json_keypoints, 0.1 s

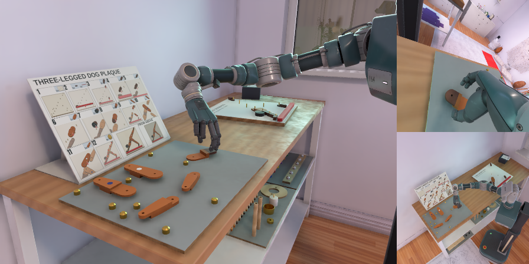R 566 -17 51, 0 0 -100, -59 81 0, 64, tips 15 7 125, 24 86 126, 6 87 126, -10 40 66, -21 39 60. Base. Camera 492 859 368, 11 -95 -31, -99 -11 0
{"arm": {"points": [566.7, -16.8, 170.8, 591.2, -50.7, 50.7, 541.4, 17.2, 50.9], "thumb": [15.4, 7.2, 124.6], "index": [23.5, 86.3, 125.6], "middle": [6.2, 86.5, 125.6], "ring": [-10.2, 39.9, 66.0], "little": [-21.2, 38.8, 59.8]}, "base": [0.0, 0.0, 0.000]}

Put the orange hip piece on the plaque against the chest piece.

{"arm": {"points": [567.4, -16.6, 164.2, 589.6, -47.3, 44.1, 544.4, 14.3, 44.3], "thumb": [15.4, 11.2, 124.6], "index": [23.6, 82.3, 125.6], "middle": [6.2, 81.5, 125.6], "ring": [-10.2, 40.0, 65.3], "little": [-20.9, 38.7, 59.8]}}
